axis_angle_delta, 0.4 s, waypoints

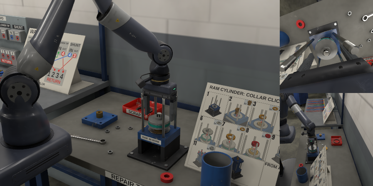R 407 -282 159, 0 0 -100, 0 100 0, 91. Base. Camera -528 -850 665, 77 53 -36, 57 -82 -2

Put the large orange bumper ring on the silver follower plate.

position: 0.0 0.0 7.5; rotation: -0.37 -0.93 -0.05 0.1
base: 0.0 0.0 0.0
